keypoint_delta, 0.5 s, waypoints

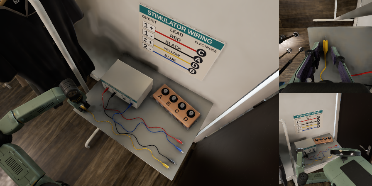R -327 996 385, 0 100 0, 57 0 82, 28. Base. Camera 1020, 0 90 43, 100 0 0

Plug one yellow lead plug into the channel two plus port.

R500503500517501523484501477 B500500500
